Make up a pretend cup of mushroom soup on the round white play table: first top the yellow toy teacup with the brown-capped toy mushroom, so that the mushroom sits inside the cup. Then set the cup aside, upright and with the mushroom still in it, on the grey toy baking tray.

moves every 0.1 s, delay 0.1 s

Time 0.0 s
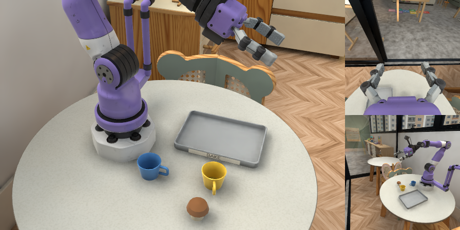C538 R545569383583542463464489407082

hold
R500505499497498504500
R501514497491496510500
R501523495484492516500
R501531494479488522500
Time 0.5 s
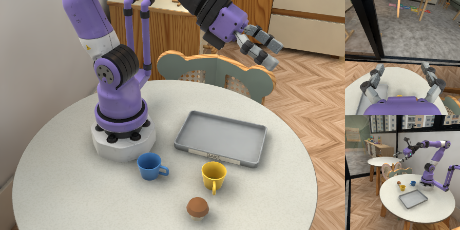C538 R545575382579548462473472408082

R499537494475484529500
R497541495471479534500
R495542495469474536500
R493540496470472537500
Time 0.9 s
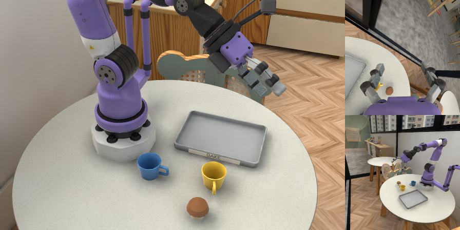C538 R544592380563566460523434429082

R491536498472470537500
R489533498473468536500
R488530498475467536500
R487527499477465536500
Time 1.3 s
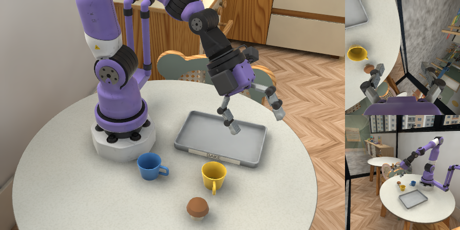C538 R539607379543578455582445483082

R487524499479464537500
R487521498480464537500
R486518498482463536500
R486516498484462537500
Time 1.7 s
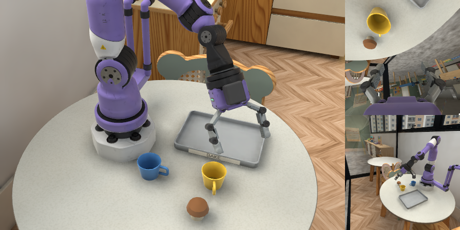C538 R533617378525582449590500544082

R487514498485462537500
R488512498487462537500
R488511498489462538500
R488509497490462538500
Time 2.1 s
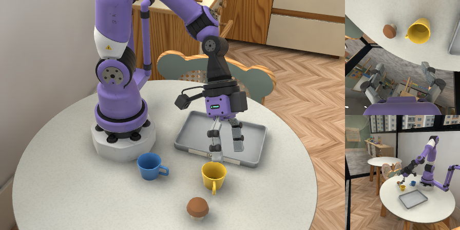C538 R528623377510581442536552578082

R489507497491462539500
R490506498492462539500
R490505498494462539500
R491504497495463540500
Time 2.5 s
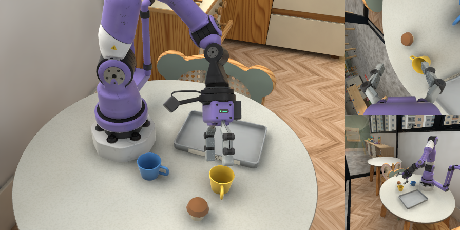C538 R523626376500576434456559568082

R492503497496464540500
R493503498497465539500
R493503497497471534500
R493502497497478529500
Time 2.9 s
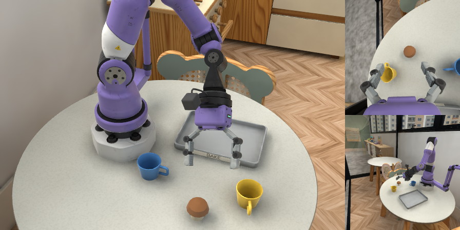C538 R520627374493569428406520528082

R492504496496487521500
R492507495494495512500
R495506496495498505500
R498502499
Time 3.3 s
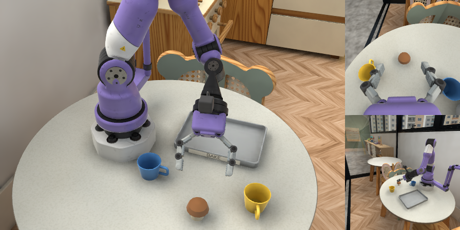C538 R517629372488562422401500515082

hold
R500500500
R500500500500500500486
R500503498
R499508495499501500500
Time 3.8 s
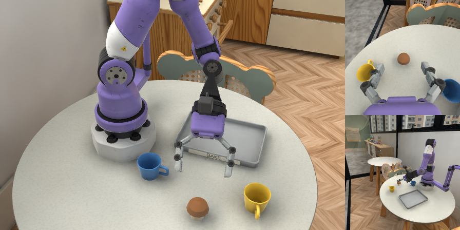C538 R517630372488561422401500515082

R498513490498501501500
R497516486497501501500
R496516486497501500500
R497516488498501500500
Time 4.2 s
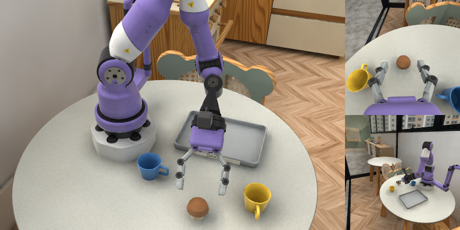C538 R515636367486558420402500517068

R498513493499501500500
R499508497
R500504499
R500502500
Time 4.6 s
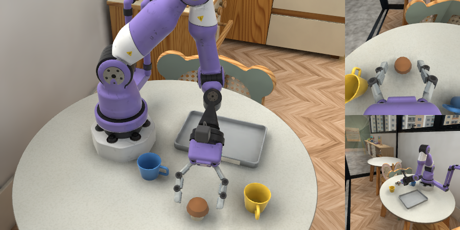C538 R515640364485557419402500518068

hold
R500500500500500500469
hold
hold
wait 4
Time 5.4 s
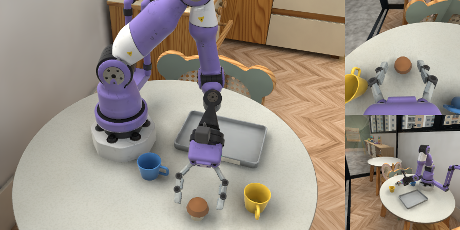C538 R515641364485557419402500518065

hold
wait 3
R500500500500500500492
hold
hold
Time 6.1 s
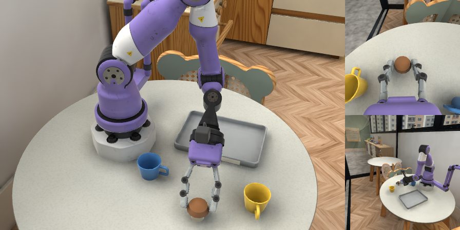C538 R515640364485557419402500518042

hold
hold
R501493500500499500500
R504486501500498500500
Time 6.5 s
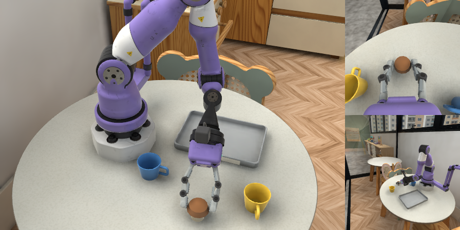C538 R515639364485557419402500518042

R510482502500495500500
R517480503500491500500
R523482504500488500500
R527485505499486500500
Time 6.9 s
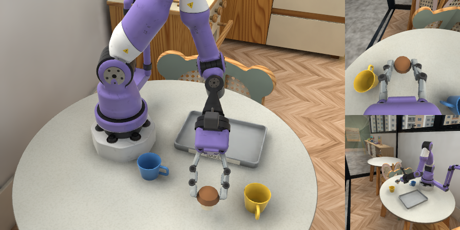C538 R522631366495558418400500505042

R528489506499485500500
R529493506500484500500
R528495506500485499500
R526497506500486499500
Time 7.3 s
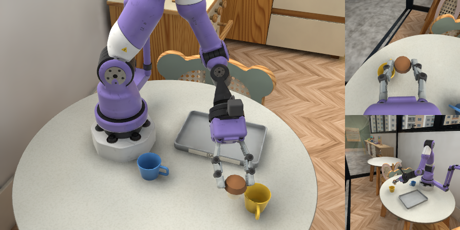C538 R534627369514557419401500483042

R522499505500488500500
R517500504500490500500
R512502503500493500500
R508503502500496500500
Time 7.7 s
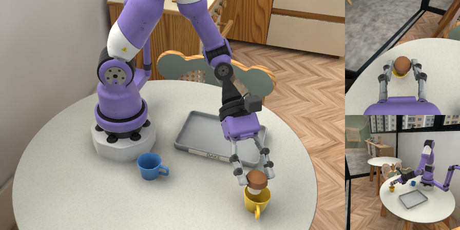C538 R542628371526557422405500468042

R504501501500498500500
hold
R500500500
hold
R500501500
R500505500
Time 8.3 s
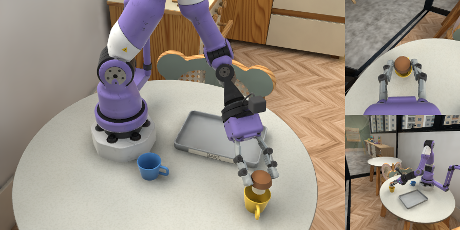C538 R544628371527557423406500466042

R500509500
R500513500
R500515500
R500511500
